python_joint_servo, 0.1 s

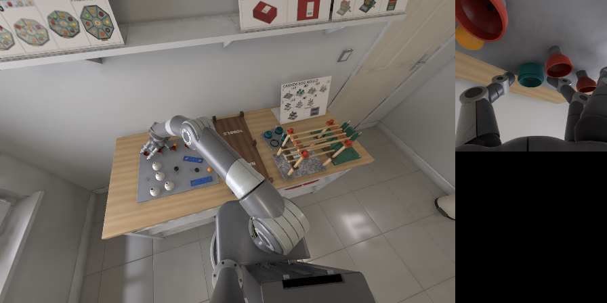R joints -34 78 19 53 -40 27 -82, 676 581 39, 34 35 -88, -72 69 0, 63, tips 0 -44 176, 30 125 157, 0 42 178, -30 125 157. Torso joints 906. Base. Head -5 57. Camera 10 152 922, 54 -4 -84, -8 -100 0
arm.servo_j([-0.596, 1.361, 0.332, 0.931, -0.702, 0.473, -1.426])
arm.gripper.move(0.063)
arm.move_thumb(0.000, -0.044, 0.176)
arm.move_index(0.030, 0.125, 0.157)
arm.move_middle(0.000, 0.042, 0.178)
arm.move_ring(-0.030, 0.125, 0.157)
torso.move(0.906)
base.move(0.000, 0.000, 0.000)
head.move(-0.081, 0.997)

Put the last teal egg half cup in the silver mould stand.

arm.gripper.move(0.059)
arm.move_thumb(0.000, -0.040, 0.176)
arm.move_index(0.030, 0.124, 0.157)
arm.move_middle(0.000, 0.038, 0.178)
arm.move_ring(-0.030, 0.126, 0.157)
head.move(-0.080, 0.997)
